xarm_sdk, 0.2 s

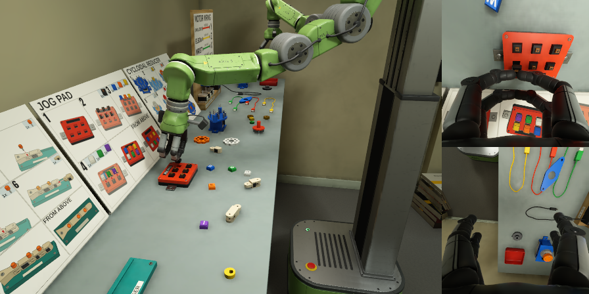R 377 -512 206, 0 0 -100, 99 12 0, 126, tips 18 -74 147, 18 74 147, -18 74 147, -18 -74 147. L 619 426 46, 17 0 -99, 0 100 0, 0, tips 18 9 131, 18 -7 132, -18 -6 129, -18 5 130. Base. Camera 318 1237 445, 17 -90 -40, -98 -18 -1
right.set_servo_cartesian([376.6, -512.1, 206.1, -179.9, -0.1, 96.8])
right.set_gripper_position(850)
right.move_thumb(18.4, -73.8, 146.7)
right.move_index(18.4, 73.7, 146.7)
right.move_middle(-18.4, 73.7, 146.7)
right.move_ring(-18.4, -73.7, 146.7)
left.set_servo_cartesian([619.5, 425.8, 46.4, -179.8, 9.9, -179.9])
left.set_gripper_position(1)
left.move_thumb(18.0, 9.2, 130.8)
left.move_index(18.4, -7.0, 131.6)
left.move_middle(-18.4, -6.2, 129.4)
left.move_ring(-18.4, 4.6, 129.8)
base.move(0.0, 0.0, 0.0)

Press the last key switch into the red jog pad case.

right.set_servo_cartesian([376.2, -512.2, 206.1, -179.9, 0.0, 96.8])
right.move_index(18.4, 73.6, 146.7)
right.move_middle(-18.4, 73.6, 146.7)
left.set_servo_cartesian([619.2, 426.1, 38.8, -179.9, 10.0, -179.9])
left.set_gripper_position(0)
left.move_thumb(18.1, 0.3, 124.7)
left.move_index(17.4, 5.9, 123.9)
left.move_middle(-18.4, 4.0, 123.4)
left.move_ring(-18.4, -6.3, 122.7)
base.move(0.0, 0.1, 0.0)
